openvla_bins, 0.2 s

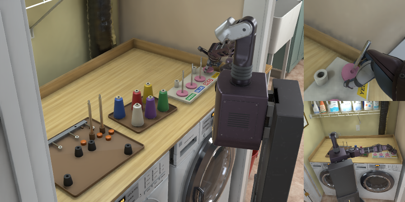R 302 -177 2228, -30 68 67, 55 -45 70, 36, tips 12 5 105, 13 68 105, 5 37 53, -8 36 47, -18 35 43. Base. Camera 1054, 0 -85 -52

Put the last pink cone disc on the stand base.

128 134 133 128 128 128 66 128 128 128 128 128 128 128 128 128 128 128 128 128 128 128 128 128 128
